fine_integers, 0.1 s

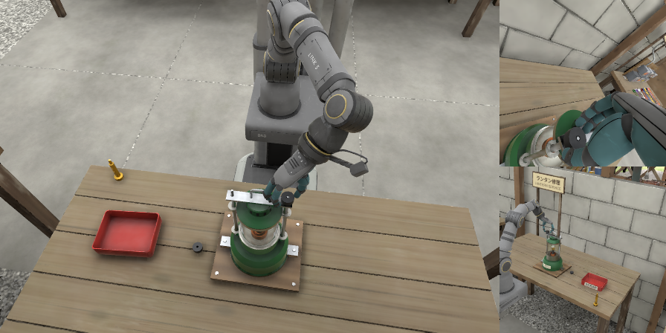R 550 55 293, 0 1 -100, 51 -86 -1, 32, tips 13 17 104, 17 62 105, 3 61 105. Base. Camera 907 44 868, -59 -11 -80, -15 99 -2
55011,5510,29270,-30189,-8257,-74,3179,1254,1700,10413,1734,6161,10543,322,6117,10509,0,0,0

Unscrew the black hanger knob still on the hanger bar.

54941,5487,29211,-31431,-402,7,2286,1254,2093,10413,1735,5704,10543,322,5625,10509,-12,7,2
